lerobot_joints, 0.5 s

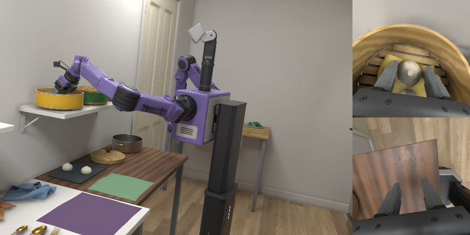R joints 139 -2 -19 129 -140 14 21, 362 -362 907, 2 -9 -100, -99 -17 0, 44. L joints 127 75 70 95 -72 -86 -125, 596 456 1210, 60 10 -80, 16 -99 0, 55. Torso joints 813. Base. Camera -567 1549 1457, 43 -88 -18, -88 -45 11
{"right_j1.pos": 138.7, "right_j2.pos": -1.7, "right_j3.pos": -18.8, "right_j4.pos": 129.1, "right_j5.pos": -139.9, "right_j6.pos": 14.3, "right_j7.pos": 20.7, "right_grip.pos": 47, "left_j1.pos": 126.9, "left_j2.pos": 74.6, "left_j3.pos": 70.3, "left_j4.pos": 94.8, "left_j5.pos": -72.2, "left_j6.pos": -85.9, "left_j7.pos": -125.2, "left_grip.pos": 59, "t1.pos": 813.3, "forward.pos": 0.0, "left.pos": 0.0, "turn_left.pos": 0.0}

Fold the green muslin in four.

{"right_j1.pos": 138.7, "right_j2.pos": -1.7, "right_j3.pos": -18.8, "right_j4.pos": 129.1, "right_j5.pos": -139.9, "right_j6.pos": 14.3, "right_j7.pos": 20.7, "right_grip.pos": 47, "left_j1.pos": 127.1, "left_j2.pos": 74.4, "left_j3.pos": 70.4, "left_j4.pos": 94.5, "left_j5.pos": -71.8, "left_j6.pos": -86.3, "left_j7.pos": -125.2, "left_grip.pos": 67, "t1.pos": 813.3, "forward.pos": 0.0, "left.pos": 0.0, "turn_left.pos": 0.0}
